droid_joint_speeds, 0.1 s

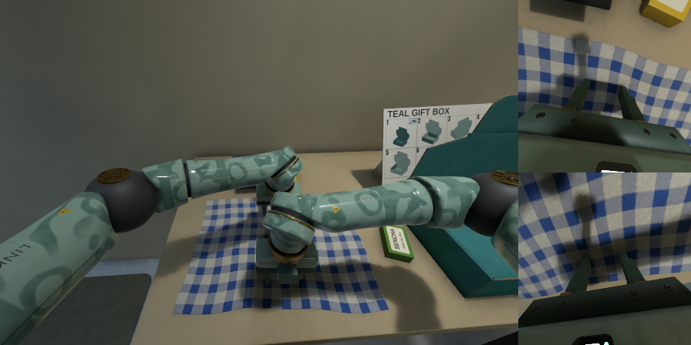R joints 96 23 -98 116 -132 100 63, 406 -50 17, 1 0 -100, 0 -100 0, 52. L joints 96 -2 -95 64 -137 93 42, 602 -48 20, 26 1 -97, 1 -100 -1, 52. Torso joints 226. Base. Head 0 38. Camera 202 0 472, 79 0 -61, 0 -100 0

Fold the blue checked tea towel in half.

[-0.02, 0.00, -0.01, 0.00, -0.01, -0.01, 0.00, 0.53, -0.02, -0.03, 0.00, -0.07, 0.01, -0.03, -0.02, 0.53, 0.000, 0.000, 0.000, 0.00, 0.00, 0.00]
